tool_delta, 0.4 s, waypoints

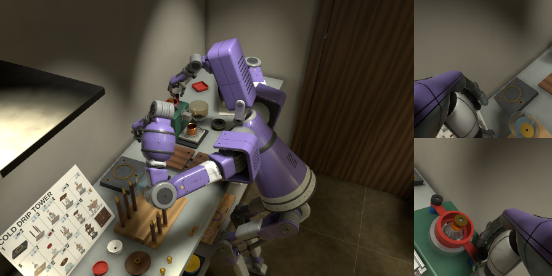R -154 1098 1709, 1 100 1, -100 1 6, 24, tips 14 27 124, 24 65 125, 6 66 125, -10 40 63. L -232 929 1108, 0 100 0, 85 0 -52, 43, tips 15 -18 124, 24 -75 126, 6 -76 125, -10 -40 66. Base. Camera 1313, 0 64 77, 100 -1 0

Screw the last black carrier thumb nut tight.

R500501499500500410501t500500500i500500500m500500500r500500503 L500500500500500500499t500499500i500501500r500500500 B500500500
